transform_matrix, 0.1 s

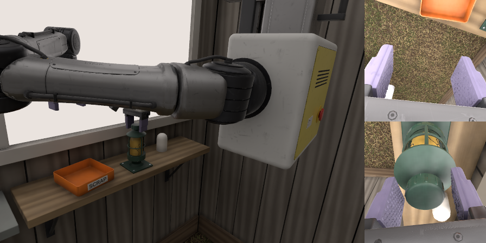R 502 57 172, 0 0 -100, 99 15 0, 58. L 499 320 302, 0 0 -100, 6 -100 0, 71. Base. Camera -176 628 464, 59 -75 -29, -77 -63 6
right matrix: -0.149 0.989 -0.001 0.502 0.989 0.149 0.004 0.057 0.005 -0.001 -1.000 0.172; gripper: 0.058
left matrix: 0.998 0.058 0.002 0.499 0.058 -0.998 0.001 0.320 0.002 -0.001 -1.000 0.302; gripper: 0.071
base: 0.000 0.000 0.000

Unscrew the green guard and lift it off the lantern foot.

right matrix: -0.150 0.989 -0.001 0.502 0.989 0.150 0.005 0.058 0.005 -0.001 -1.000 0.173; gripper: 0.049
